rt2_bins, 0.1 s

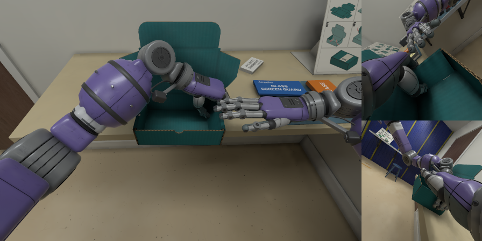R 483 -162 799, 3 53 -85, 4 85 53, 30, tips 56 104 74, 27 144 97, 4 153 102, -18 145 97. L 561 -92 789, 8 -22 -97, 3 97 -22, 18, tips 15 -33 122, 21 -66 125, 4 -67 125, -13 -68 121. Base. Head 0 47. Camera 207 0 1143, 68 0 -73, 0 -100 0

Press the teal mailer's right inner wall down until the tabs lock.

0 128 128 128 128 128 128 174 128 128 128 128 128 128 128 128 128 128 128 128 128 128 128 128 128 128 255 128 128 128 128 128 128 128 128 128 128 128 128 128 128 128 128 128
